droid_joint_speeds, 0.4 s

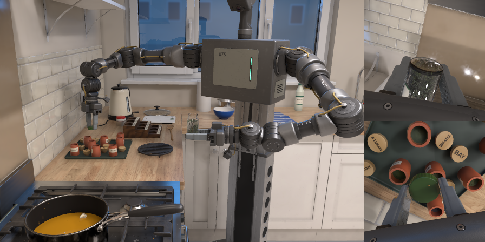R joints 81 79 -93 82 -74 2 97, 419 -638 1034, 7 3 -100, 6 100 4, 42. L joints 62 44 -101 114 21 -4 60, 528 40 1148, 46 -89 -4, 89 46 0, 42. Torso joints 899. Base. Camera 1454 673 1496, -78 -57 -26, -59 81 1

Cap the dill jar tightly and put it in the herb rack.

[0.31, -0.39, -0.24, 0.13, -0.01, 0.09, -1.50, 0.70, -0.08, -0.47, -0.04, -0.44, -0.03, 0.20, -0.02, 0.70, 0.000, 0.000, 0.000, 0.000]
